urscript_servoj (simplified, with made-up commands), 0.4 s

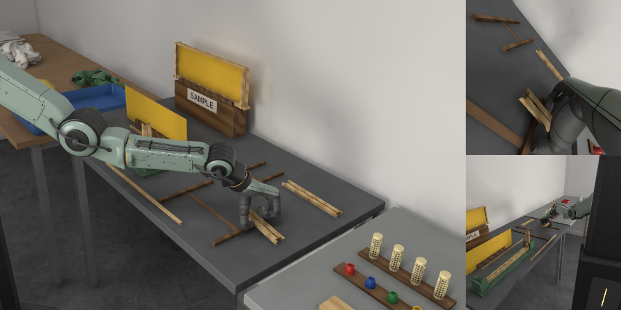R joints -36 49 38 19 -53 -53, 683 505 10, 22 -5 -97, 22 98 0, 27, tips 22 25 128, 22 88 130, 8 53 89, -13 48 80. Torso joints 673. Base. Camera 1278 -399 779, -55 70 -46, 77 63 4
servoj([-0.6241, 0.8562, 0.6719, 0.3381, -0.9250, -0.9241])
rq_move(196)
set_thumb([0.022, 0.025, 0.128])
set_index([0.022, 0.088, 0.130])
set_middle([0.008, 0.053, 0.089])
set_ring([-0.013, 0.048, 0.080])
set_torso([0.673])
set_base([0.000, 0.000, 0.0000])

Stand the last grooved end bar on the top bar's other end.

servoj([-0.6242, 0.8592, 0.6593, 0.3409, -0.9157, -0.9280])
rq_move(202)
set_thumb([0.022, 0.028, 0.129])
set_index([0.022, 0.084, 0.130])
set_middle([0.008, 0.052, 0.089])
set_base([0.000, 0.000, -0.0002])
